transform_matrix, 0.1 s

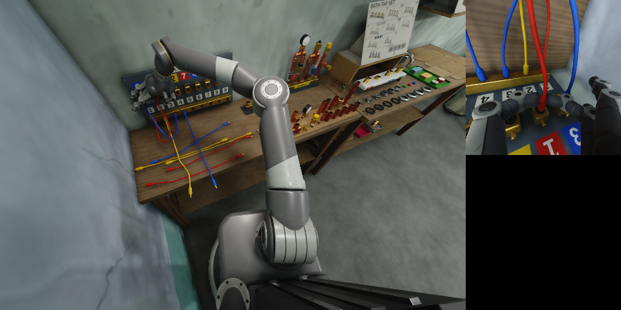R 700 439 173, 18 48 -86, -35 85 40, 7, tips 0 -18 156, 30 95 177, 0 13 159, -30 95 176. Base. Camera 10 148 691, 56 -6 -83, -11 -99 0
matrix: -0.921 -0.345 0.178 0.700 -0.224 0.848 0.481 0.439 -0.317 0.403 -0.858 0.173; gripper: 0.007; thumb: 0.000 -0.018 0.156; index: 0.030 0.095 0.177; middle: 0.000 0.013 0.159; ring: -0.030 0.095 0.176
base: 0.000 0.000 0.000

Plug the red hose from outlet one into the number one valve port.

matrix: -0.922 -0.344 0.179 0.706 -0.223 0.848 0.481 0.440 -0.317 0.403 -0.858 0.173; gripper: 0.000; thumb: 0.000 -0.006 0.151; middle: 0.000 -0.005 0.148; ring: -0.030 0.094 0.176
